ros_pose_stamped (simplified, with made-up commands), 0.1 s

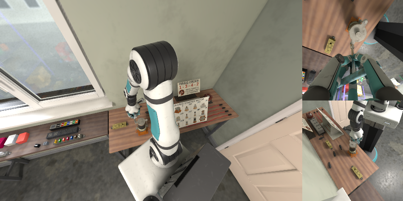R 416 -34 305, -5 9 -99, -65 75 10, 1, tips 0 -10 147, 11 -4 148, 7 7 147, -2 6 148, -6 -2 148. Base. Camera 0 137 1008, 49 -42 -76, -65 -76 0
pose: {position: {x: 0.4159, y: -0.0338, z: 0.3051}, orientation: {x: 0.348, y: -0.936, z: -0.052, w: 0.005}}
gripper: {position: 0.0012}
thumb: {thumb_x: 0.0000, thumb_y: -0.0097, thumb_z: 0.1467}
index: {index_x: 0.0114, index_y: -0.0042, index_z: 0.1480}
middle: {middle_x: 0.0065, middle_y: 0.0069, middle_z: 0.1473}
ring: {ring_x: -0.0025, ring_y: 0.0061, ring_z: 0.1477}
little: {little_x: -0.0065, little_y: -0.0020, little_z: 0.1483}
base: {forward: 0.0000, left: 0.0000, turn_left: 0.000}

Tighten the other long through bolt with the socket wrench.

pose: {position: {x: 0.4164, y: -0.0338, z: 0.2984}, orientation: {x: 0.323, y: -0.945, z: -0.052, w: 0.005}}
gripper: {position: 0.0274}
thumb: {thumb_x: 0.0050, thumb_y: 0.0154, thumb_z: 0.1287}
index: {index_x: -0.0146, index_y: 0.0058, index_z: 0.1290}
middle: {middle_x: -0.0152, middle_y: -0.0182, middle_z: 0.1213}
ring: {ring_x: 0.0137, ring_y: -0.0218, ring_z: 0.1218}
little: {little_x: 0.0255, little_y: 0.0010, little_z: 0.1243}
base: {forward: 0.0001, left: -0.0001, turn_left: 0.000}
